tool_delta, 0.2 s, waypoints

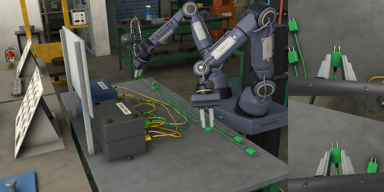R -69 526 1817, -33 87 37, 74 0 67, 21. L 221 529 1069, 1 87 -50, -100 0 -1, 21. Camera 1456, -2 35 94, 100 6 0

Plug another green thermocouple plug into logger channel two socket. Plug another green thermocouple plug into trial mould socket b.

R493459475510500484479 L511530485491500516479
